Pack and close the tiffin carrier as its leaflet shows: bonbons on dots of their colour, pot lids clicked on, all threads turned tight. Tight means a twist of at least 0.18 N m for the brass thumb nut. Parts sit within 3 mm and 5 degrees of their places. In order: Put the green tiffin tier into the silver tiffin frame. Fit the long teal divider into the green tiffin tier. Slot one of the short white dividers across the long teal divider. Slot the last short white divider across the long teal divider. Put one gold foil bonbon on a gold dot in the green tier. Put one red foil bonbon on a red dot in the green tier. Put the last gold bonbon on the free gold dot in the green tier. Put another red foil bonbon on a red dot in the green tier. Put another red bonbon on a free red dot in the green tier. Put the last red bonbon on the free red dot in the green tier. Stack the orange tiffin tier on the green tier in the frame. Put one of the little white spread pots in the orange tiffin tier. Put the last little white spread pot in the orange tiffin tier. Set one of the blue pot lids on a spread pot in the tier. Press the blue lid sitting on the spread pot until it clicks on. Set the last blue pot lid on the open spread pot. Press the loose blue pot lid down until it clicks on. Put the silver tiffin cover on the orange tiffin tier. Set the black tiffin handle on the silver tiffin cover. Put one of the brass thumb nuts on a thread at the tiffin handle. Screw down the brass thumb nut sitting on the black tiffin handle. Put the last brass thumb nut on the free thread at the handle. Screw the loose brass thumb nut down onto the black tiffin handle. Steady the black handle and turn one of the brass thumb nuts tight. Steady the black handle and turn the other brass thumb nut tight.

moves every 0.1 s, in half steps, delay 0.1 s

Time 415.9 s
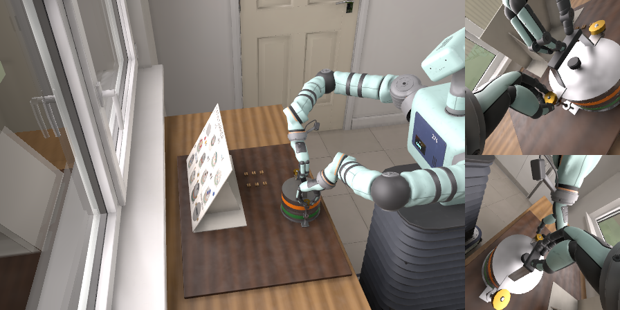C538 R546746538499600500506500400016t513524604i520553605m505554605e579704624 L547758513500600500597500477012t515475604i521444606m505457601e582683442

Ri500503501 L499500508500522500500t499481493i497519493m500494503
Lt502481493i497520493m500495503
Lt504482493i498518493m499507496
Ri500503500 L504498506502502498500t506480492i498518493m500509495
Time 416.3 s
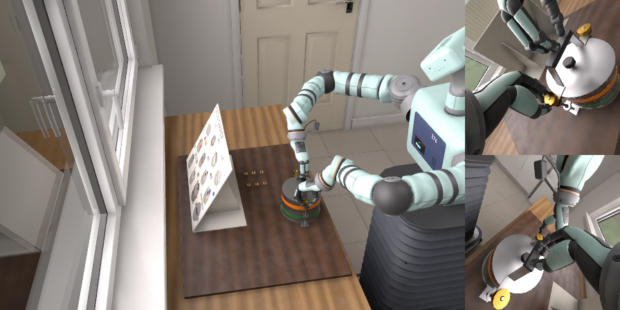C538 R546746538499600500506500400015t513525605i520553605m505553605e579704624 L547758514499600499593500464010t509472603i520446606m505452604e583684439

Lm500507496
Lt507482493i498516494m500501499
Lt505487496i498512497m500498502
Rt498500500i500501501 L505498508500502500500t502496499i499504499m500499501
Ri500500501 Lt500501500i500500499m500499500
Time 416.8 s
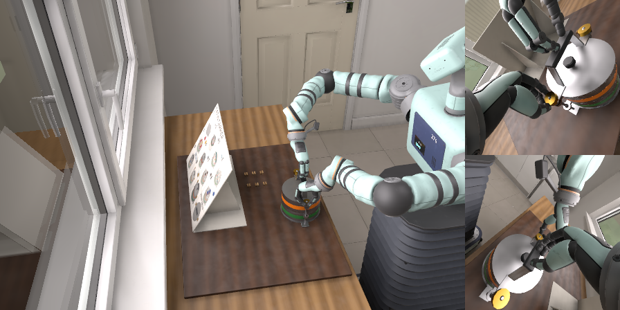C538 R546746538499600501506501400016t513525605i520555605m505553605e579704624 L547758513500600500593500464006t509471603i520446606m505459601e583684439

Rt498499500 Lt500502500i500499500m500498500
Lt500502500i500499500m500497500
Lt500502500i500499500m500496501
Ri501501500 Lt501506500i500496499m501489502
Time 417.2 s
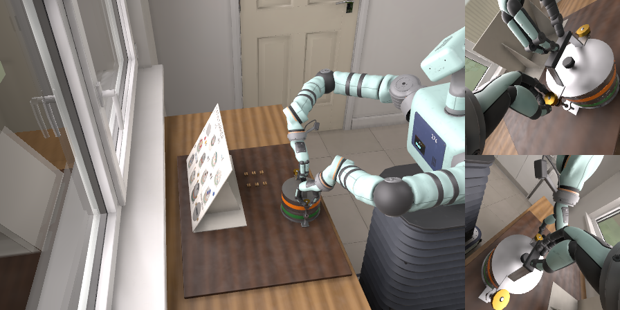C538 R546746538499600500506500400017t513524605i520554606m505553605e579704624 L547758514499600500593501463010t509473603i520443606m504458600e583684439

Rt498501499 Lt502510501i500493499m501480504
Ri501500500 Lt503508501m501476505
Li500498500m501474506
Rt498501500 Lt502502501i500501500m501491503
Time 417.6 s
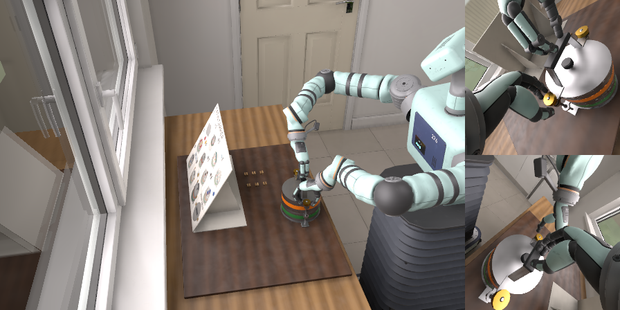C538 R546746538499600500506500400017t513524604i520554605m505553605e579704624 L547758514500600500593500463031t511482604i520437605m505439604e583684439

Lm500502501
L500500500500496500500t501499500i500502500m500503500
L502500504500484500500t501499500m500505500
L502498506500468500500t501493499i500503500m500502499
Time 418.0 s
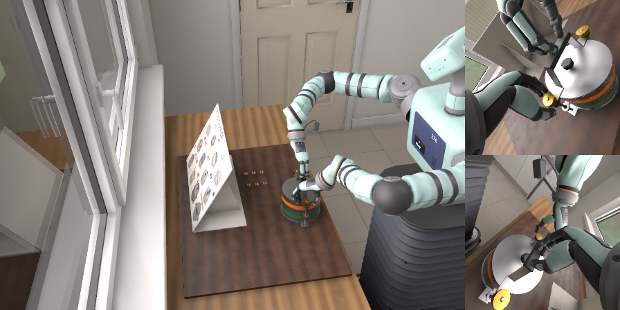C538 R546746538499600499506499400017t513525604i520554605m505553605e579704624 L547759515500600500595500468032t512482604i520439605m506436605e583684440

Ri500499500 L500498504500448500500t501500500i500501500m500502500e487488547
L500498504500430500500t500494499i500503499m500503499
L500498502500422500500t500503500i500499500m500502500
L500498500500424500500
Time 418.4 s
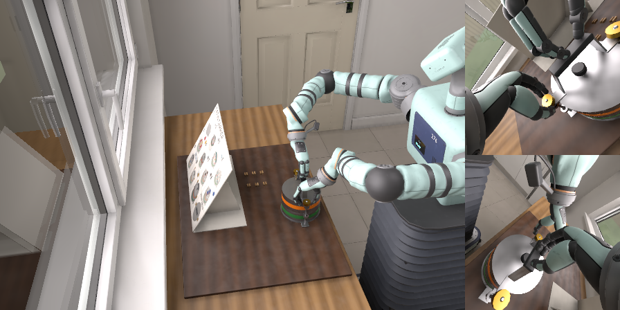C538 R546746538499600499506499400016t513525604i520555605m505553605e579704624 L548758515500600501600500508026t513479604i520441605m506439605e581682449

Ri500498500 L502498496498440500500
L504498494498458500500t500499500i500502500m500502500
Rt497501501 L502498496500478500500t500492500i500505500m500504500
Ri500497500 Lt500491500m500504500
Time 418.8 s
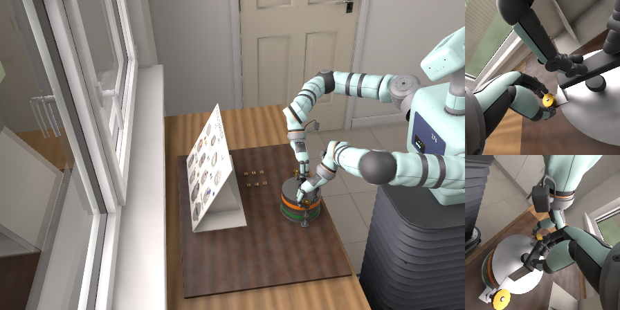C538 R546746539499600499506499400016t513525604i520555605m505553605e579704624 L548758515499600500589500546028t513481604i520441605m506440605e580679460

Lt500497500i500505500m500504500
Lt500503500i500501500m500504500
L498500498500502498500i499500500m500504500
L498500498500506498500t500499500i500502500m500499500
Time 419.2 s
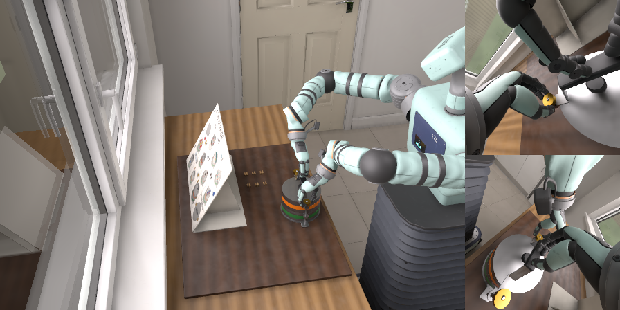C538 R546746539499600500506500400014t512527605i520553605m505553605e579704624 L548758515500600500588500547022t513479604i520444606m506445605e580679461

Rt498499500 L500500498500520500500t501487497i499507498m499503498
L500500498500532500500t502475492i499513496m499508496
Rt498498500 L498498498500536500500t503470487i498516494m499512494
L498498498500536500500t502472488i498517494m500510496
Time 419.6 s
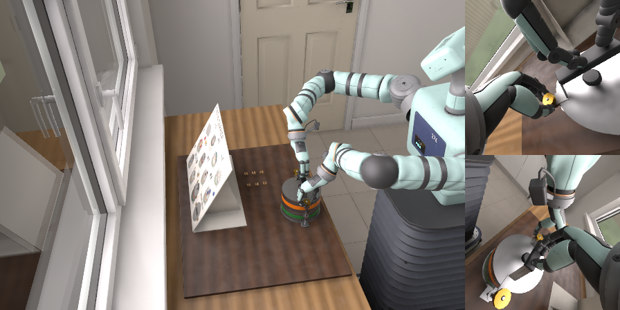C538 R546746539499600500506500400014t512526604i520553605m505553605e579704624 L548759514500600500595500532017t514476604i520444605m505449603e580680457

Rt499498500i499500500 L496498500500538500500t502471488i497518494
L496498502500538500500t506475489i497519493m500505499
Ri500502500 L496498504502538500500t507475489i497520493e506508469
L496498506502536500500
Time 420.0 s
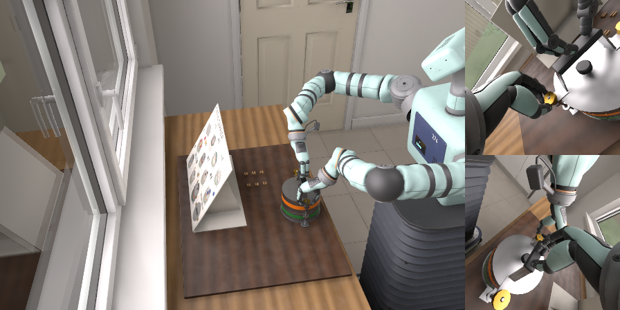C538 R546746538499600500506500400015t512524604i519551605m505553605e579704624 L548758513500600499600500504010t511472603i519444605m505455602e581682449

Ri500503501m500501500 L496498506500522500500
Rt500500501i500503501 L496498506500508500500t504474488i499521492m500501500
Ri500504501m500501501
Lt503475489i499520493m500498501
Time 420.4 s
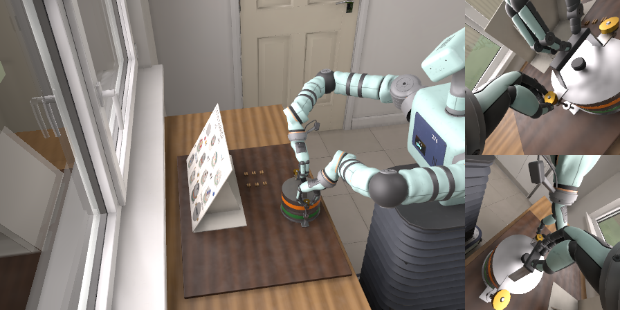C538 R546746538499600500506500400015t512525604i519552605m505554605e579704624 L548758513500600500600500491011t513473604i519444606m505456602e582683445

Lt502481493i499513496
Ri501504501 Lt501493498i499505499m500499500
Lt501500500i499500500
Rt500500501 Lt501501500i499499500m500499500
Lt501501500i499498500m500498501
Lt501501500i499498500m500496501
Lt501505500i500495500m501490502
Lt500508500i501495499m501483503
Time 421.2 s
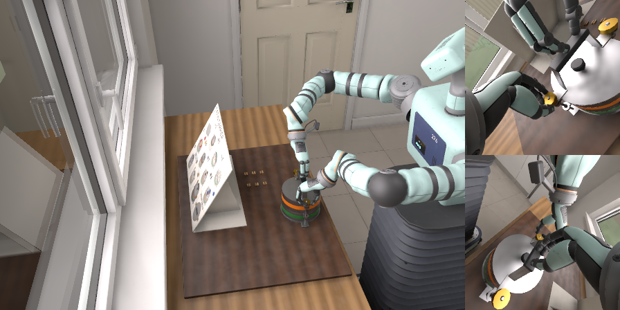C538 R546746539499600500506500400016t513526605i520554605m505554606e579704624 L547758514500600500600500491015t513476604i518441606m504456601e582683445

Rm500500499 Li501498499m501480504
Lt500503500i501501499m501482503
Rt499498500 Lm500495501
Rt499497500i500500501 Lm500502500
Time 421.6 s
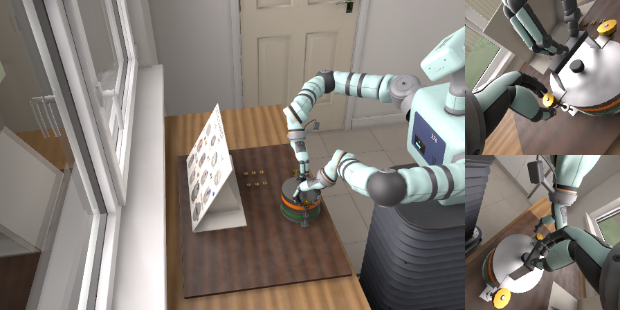C538 R546746539499600500506500400015t513527605i520555606m505554605e579704624 L547758515500600500600500491034t513483604i519438605m505436605e581683445

Lm500505500
hold
Ri500501500 L500498500
Rm500500501
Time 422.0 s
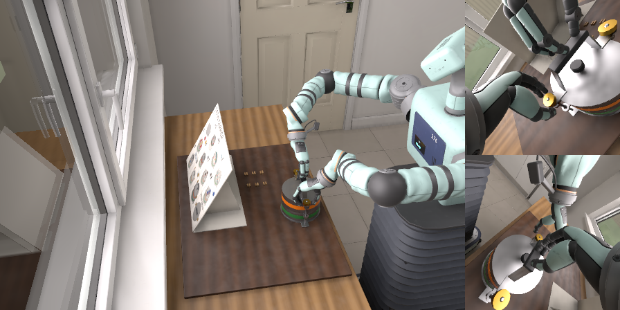C538 R546746538499600499506499400016t513525605i520553606m505554605e579704624 L547758514500600500600500491032t513483604i520439605m505439605e582683445

R500518504 L500498502
R500512502 L500498502
R500502502t500495501i501504500m500503500 L500496504
R500486502500504500500t500488501i501510500m500509500 L500492504
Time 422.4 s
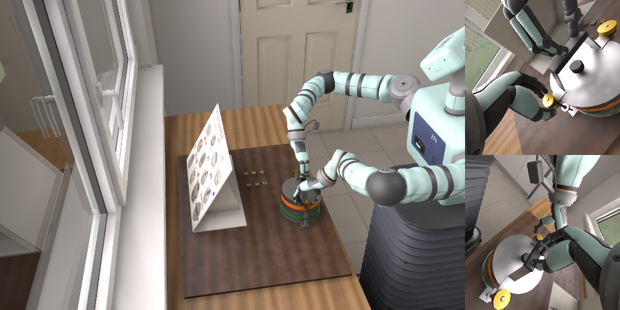C538 R546746539500600500506500400016t513525604i520554605m505554605e579704624 L547758515500600500600500491032t513483604i520439605m505439605e581683445

R502468502500508500500t500487501i500511500m500510500 L502486502500502500500t500498500i500502500m500503500
R505458508500520500500t500493500i500505500m500506500e507464514 L504470500500506500500t500496500i500504500m500505500
R503460514500532500500t500500499i499500500m500501500 L506456500500510500500
R504466522500536500500 L506458502500520500500t500496500i500504500m500505500
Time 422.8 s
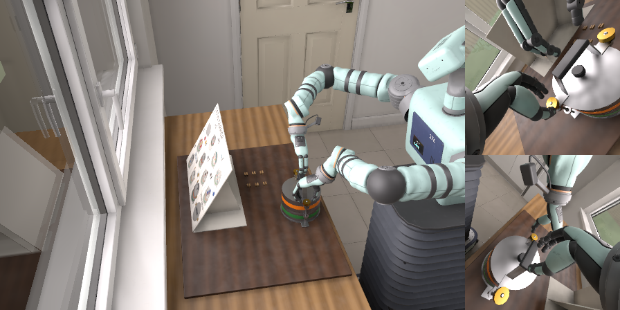C538 R545740540500600500495500400036t513514605i520564606m505563605e580700626 L547754515500600500599500488027t513481604i520441605m505442605e582680445

R502474528500538500500 L502466504500532500500t500497500i500504500
R498484532500538500500i500499500 L500470504500536500500t500497500
R497492534500538500500 L500470504502536500500t499499500i500501500m499500500
R499504534502538500500 L500470506502538500500t500493499i500502500m500504499
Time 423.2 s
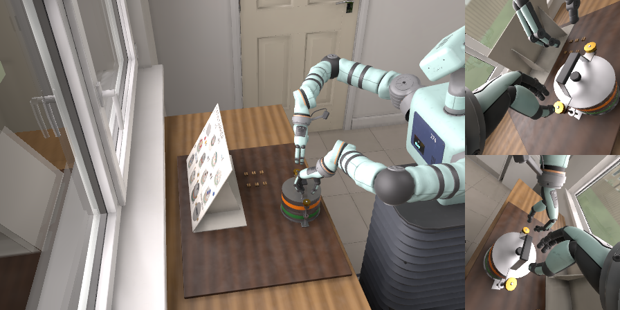C538 R545735547500600500467499406032t513517604i520562605m505562605e585693633 L547747516500600499594500466019t513477604i520445605m505446605e584677440

R500514532502538500500 L503470508500538500500t500499500i500501500m500501500
R500522526500538500500 L503470508500536500500t500495499i500502500m500503499
R501528520500536500500 L501472510500536500500t501485495i499508498m500507497
R501532514500536500500 L501474512500538500500t500497500i500501500m500501500
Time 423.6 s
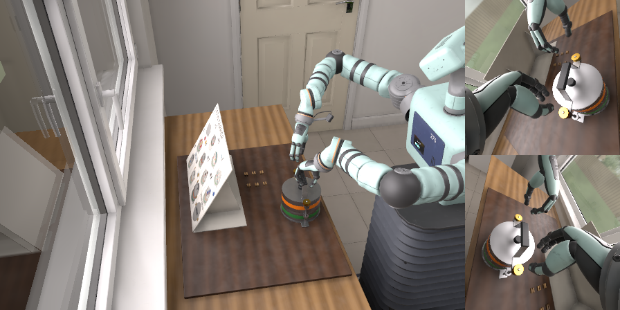C538 R544739554500600500441500419032t513517604i520562605m505562605e591691638 L547740519500600500581500441013t513473604i520447605m505448604e586675436

R501534510500538500500 L499474516502538500500t500504501i501498500m500497501
R502536506500538500500 L499478520502536500500t499509503i501496501
R502536504502538500500 L502484522500536500500
R502536502500532500500 L502492524500538500500
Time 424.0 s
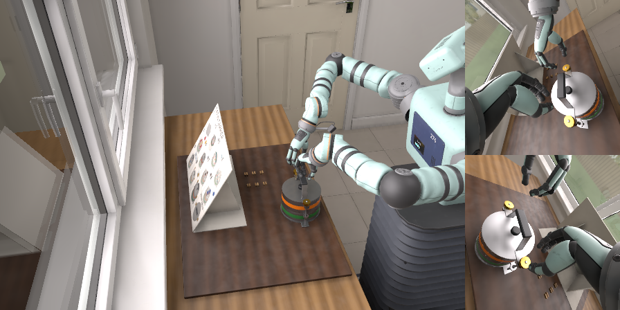C538 R544748556500600500419500442032t513517604i520562605m505562605e591695638 L547735523500600500558500419015t513474604i520447605m505447605e586676437

R502534500500522500500 L500500526500538500500
R502520498500512502500 L500510524500536500500
L502514522500536502500
L501518520500538502500
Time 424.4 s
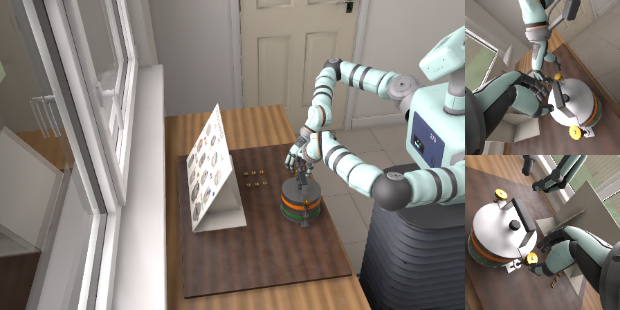C538 R544754556500600500413499451032t513517604i520562605m505562605e590698637 L546737529501600500537500407016t512475605i520447605m505447605e583681440

L501520516500536500500
L503524512500532500500
L503524510502526500500
L502514504502516500500
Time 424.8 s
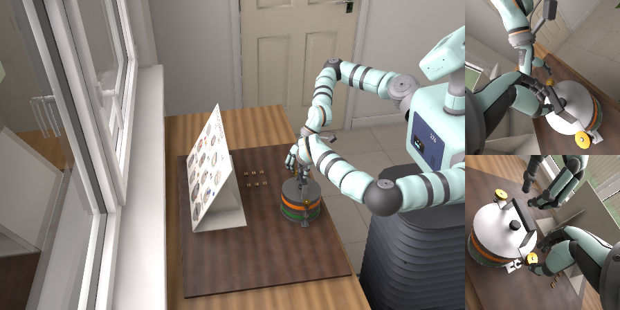C538 R544754556499600500413499451032t513517604i520562605m505562605e590699637 L546742532500600500511500401016t512475605i520447605m505447605e581690444

hold
L504496498500500502500
L504496500
hold
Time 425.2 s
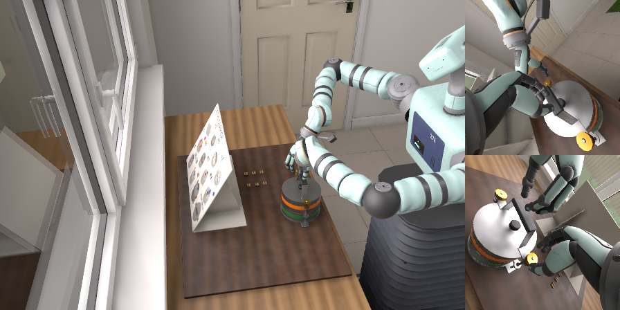C538 R544754556499600500413499451032t513517604i520562605m505562605e590699637 L546743533500600500507500400016t512475605i520447605m505447605e581693446

hold
hold
R504504498 L502504498
R506512496i500499500 L502510498
R506514496t500506499i500496499m500497499 L502512498
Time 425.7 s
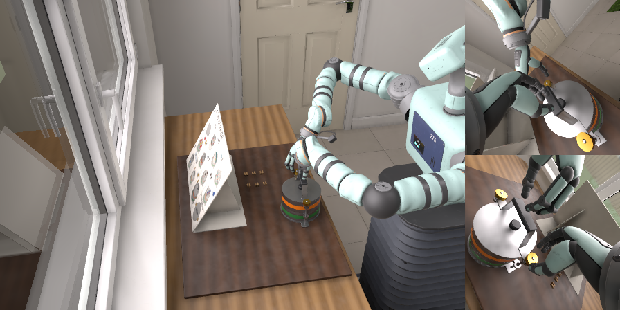C538 R544754556499600500413499451032t513517604i520562605m505562605e590699637 L546744533500600500507500400016t512475605i520447605m505447605e581694446

R504512496t500501500i500499500m500499500 L502512498
R504512498 L504510498
R502510498t500500501i500498500m500498500 L504512498
R500506498t500507500i500495500m500495500 L502516498
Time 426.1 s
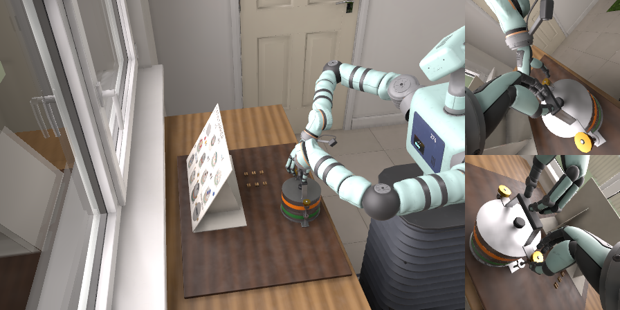C538 R545758556499600500413499451029t513519604i520560605m505561605e590702637 L546746533500600500507500400016t512475604i520447605m505447605e581695446

Rt500504500 L500518498
R500498500500502498500t500505500i500495500m500495500 L500520498t502500500
Rt500499500i500495500m500501500 L500520498500500500500
R498498500500502500500t501510498i499496499m500494498
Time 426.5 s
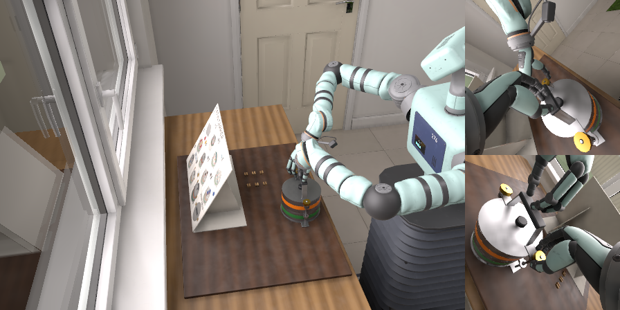C538 R545758555500600500412500452021t513523605i520554605m505558606e589702636 L546746533500600500507500400015t512475604i520447605m505447605e581695446

R498498500500506500500t502521493i499492497m499489496 Lt502501501
R500498500500520500500t502525490i498490496m499486494 Lt502495499i499502499m500502499
R498498500502532500500t501519493i499493497m499489495 Lt502487497i499506499m500506498
R498498500502536500500t501519492i499493497m500487494 Lt503479492i498510497m500510496
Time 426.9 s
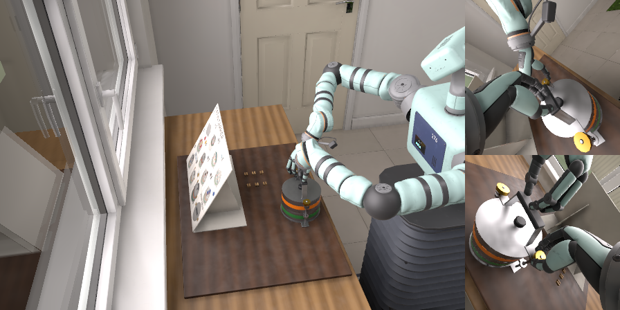C538 R545759555500600500409500458015t514526604i520551604m505557605e589703636 L546746533500600500507500400015t512475604i520447605m505447605e581695446

R496496502500536500500t501522491i499493497m500486494 Lt503477491i499510497m499509496
R496496504500538502500t502523490i499493497m500485494 Lt502487495i499505498m500504498
R498496502502538502500t502525489i498493497 L502514496t499515505i501491503m500492503
R496496502502538500500t503527488i498491497m499482493 Li502489504
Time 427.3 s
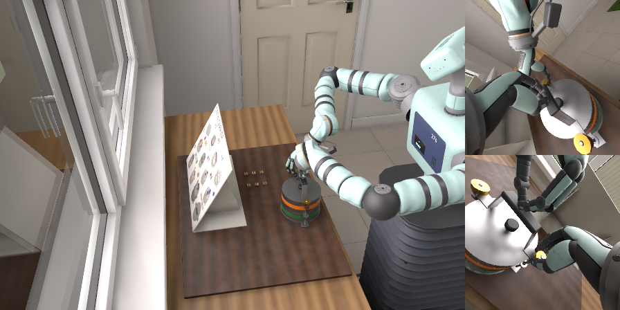C538 R545759555500600500401500484013t513527604i520549603m506557605e585705631 L546747533500600501507501400000t513460599i519455602m505455602e581696446

R496496504500536500500 Li502488504
R496496506500524500500 Lt500513504i502487504m500494503
Lt500514504i502487504m501494503
Rt508527488i498495498m498481492 Lt499515504i502486504
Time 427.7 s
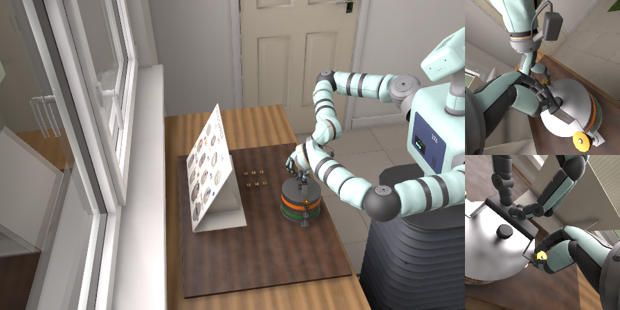C538 R545759554500600500400500507012t509527603i520547603m506557605e581706627 L546747532500600501508501400003t513466602i519452603m505450603e581696446

Lt499516504i502486504m501494503
Rt507521492i499496499m499485494 Lt499516503i502486503m500494502
Rt502507498i500498499m501495498 Lt499515503m500495502
Rt500499500i501500500m501500500 Lt499514502i502487502
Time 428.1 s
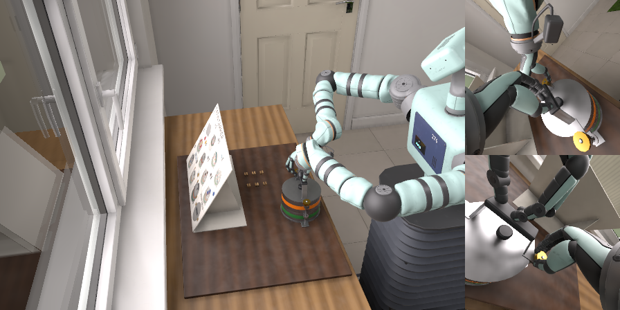C538 R545759554500600500400500508013t509527604i520547604m506557606e581706627 L546746532500600501508501400014t513473604i520447606m506446605e581696446

Rt500499500i500501500m500501500 Lt500513501
Rt500499500i500502500m500502500 Lt500513501i502491501m500498501
Rt500499500i499502500m500502500
Rt500494500i500506500m500505500 Li502492501
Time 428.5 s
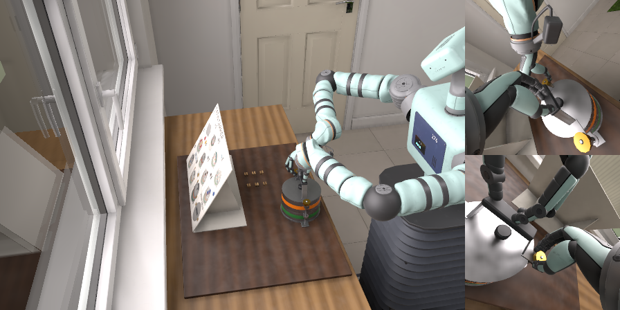C538 R545758555500600500400500508018t509524604i521550604m506559606e581706627 L546746533500600501508501400020t513477605i520444606m505445606e581696446

Rt502493500i499510500m499504500 Lt500508501m500499501
Rt503494500i499511500m499501499 Lt500507501i501493501
Rt503498501i499507501 Lt500506501i501494501
Rt502500500i500502501m500498500 Lt500505501
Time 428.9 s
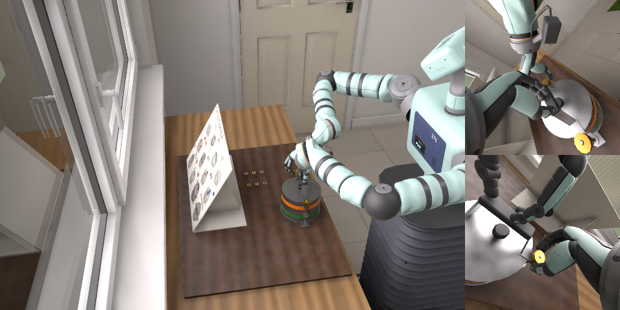C538 R545758556500600500400500508031t511517604i520559604m506563606e581706627 L546746533500600501508501400022t513479605i521444606m505446606e581695446

Lt500504501
Lt500503501i500495501m500499500
Lt499502501
Li500496501
Lt500501501i500497501
L500520498t500501501
R500498502 Lt500500501i500498501m500501500
Lt500499501
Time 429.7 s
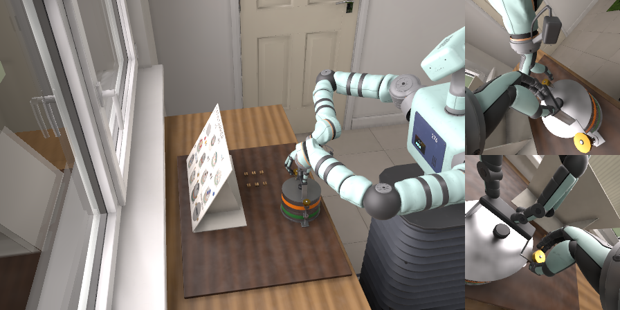C538 R545758556500600500400500508031t513518604i520561605m506561605e581706627 L546746533500600500507500400021t512478605i520444606m505445606e581695446

R500494504 Li500499500
R498490504 L500520496t500498500
R498480502 L500514498i500500499
R500468502t500497500i500503500m500503500 L500506498t500499499
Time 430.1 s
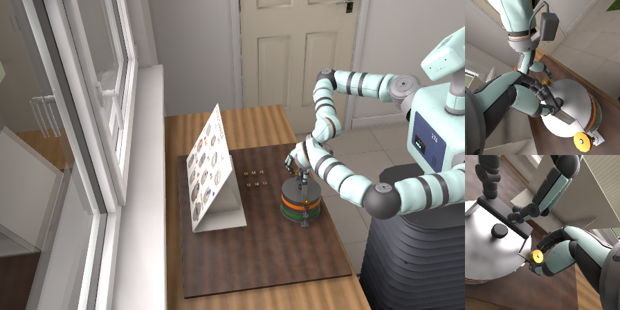C538 R545757556500600500400500508031t513518604i520561605m506561605e581705628 L546746533500600499507499400020t513477606i520443606m505446606e581695446

R508454503t500491500i500509500m500509500 L502488496t500505499i500495499m500494500e500490496
R517442507t500491500i500509500m500509500 L506466494t500512499i500490500m500488500e501476492
R525424510 L519432485t500516499i500486500m500484500
R527410510 L534410471t500511500i500490500
